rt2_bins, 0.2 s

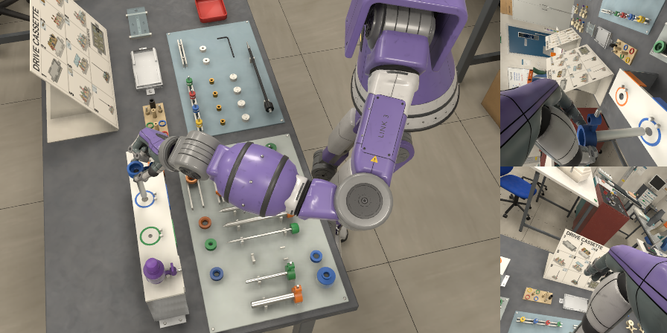R 355 3 480, 0 0 -100, 100 0 0, 96, tips 15 -12 123, 21 106 124, 4 106 125, -13 107 122. L 489 352 240, 64 21 -74, -34 94 -2, 15, tips 15 -26 124, 15 -68 125, 6 -45 63, -10 -44 55. Base. Camera 191 944 1141, 6 -57 -82, -99 -11 0

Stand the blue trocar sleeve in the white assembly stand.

0 128 128 128 128 128 128 0 128 128 128 128 128 128 128 128 128 128 128 128 128 129 121 128 128 128 254 128 128 128 128 128 128 128 128 128 128 128 128 128 128 128
